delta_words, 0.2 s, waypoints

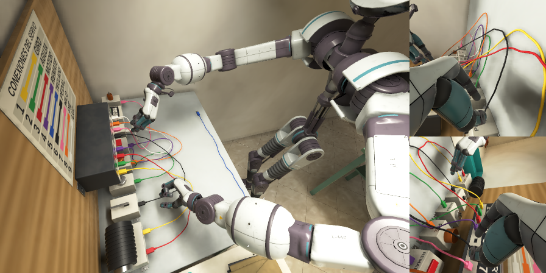R -222 640 563, -68 68 -27, 29 -8 -95, 11, tips 22 36 153, 24 80 155, 8 54 91. L -61 788 298, -72 68 -14, 24 5 -97, 11, tips 22 -36 153, 23 -80 155, 9 -54 93. Base. Camera 869, 11 76 64, 99 -14 0

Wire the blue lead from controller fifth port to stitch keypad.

R right 7 up 1 away 4 cw 1 open 1t500500500i500500500m500500502 L right 8 up 3 ccw 2 open 1t500500500i500500500m500500500 B500500500
